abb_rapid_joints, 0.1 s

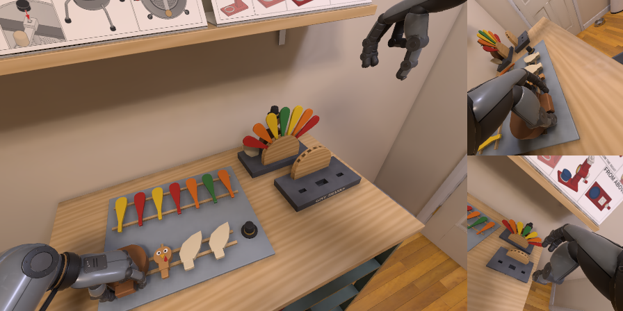R joints 50 89 -10 119 87 -93 43, 521 -311 431, 0 0 -100, 100 0 0, 58, tips 17 10 124, 27 84 125, 6 84 124, -13 40 66. L joints 6 60 -9 109 93 -77 -60, 477 307 36, 2 0 -100, -17 99 0, 32, tips 17 -13 124, 27 -80 125, 6 -44 75, -13 -40 67. Torso joints 710. Camera 195 109 592, 73 -22 -64, -33 -94 -5
T_ROB_R: MoveAbsJ [50.2,88.9,-10.3,118.8,86.9,-93.2,43.0], vmax, fine, tool0;
T_ROB_R: g_MoveTo 57.9;
T_ROB_R: Set_thumb [17.0,9.8,124.0];
T_ROB_R: Set_index [26.9,83.9,124.7];
T_ROB_R: Set_middle [5.6,84.3,124.5];
T_ROB_R: Set_ring [-13.1,40.4,66.4];
T_ROB_L: MoveAbsJ [6.2,60.4,-8.6,108.6,92.8,-76.9,-59.7], vmax, fine, tool0;
T_ROB_L: g_MoveTo 32.0;
T_ROB_L: Set_thumb [17.1,-13.2,123.7];
T_ROB_L: Set_index [26.5,-79.5,124.9];
T_ROB_L: Set_middle [5.6,-43.9,75.3];
T_ROB_L: Set_ring [-13.1,-40.3,67.1];
Set_torso [710.4];

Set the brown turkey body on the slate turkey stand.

T_ROB_R: Set_thumb [17.1,9.4,124.0];
T_ROB_R: Set_index [26.8,84.2,124.7];
T_ROB_R: Set_middle [5.6,83.9,125.1];
T_ROB_R: Set_ring [-13.1,40.4,66.6];
T_ROB_L: g_MoveTo 31.1;
T_ROB_L: Set_thumb [17.1,-15.6,123.6];
T_ROB_L: Set_index [26.5,-77.1,124.9];
T_ROB_L: Set_middle [5.6,-44.4,75.0];
T_ROB_L: Set_ring [-13.1,-40.3,67.2];
